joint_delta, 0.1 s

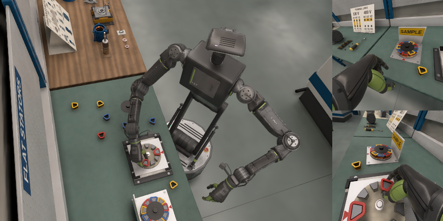R joints 35 22 -40 81 58 -56 14, 532 -36 66, -20 45 -87, 92 40 0, 20, tips 15 23 124, 15 71 125, 6 45 62, -10 43 56, -22 41 51. L joints 46 76 -63 103 73 -33 42, 496 331 142, 5 -42 -90, -99 -10 0, 29, tips 15 -16 125, 15 -77 125, 6 -43 74, -10 -40 66, -21 -39 60. Torso joints 467. Base. Camera 1048 243 1551, -50 -22 -84, -57 81 12

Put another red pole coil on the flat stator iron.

R496499499495500506495485t501514497i502486497m500500500r500500500l500500500 L500500500500500500500499t500500500i500500500m500500500r500500500l500500500 B500500500
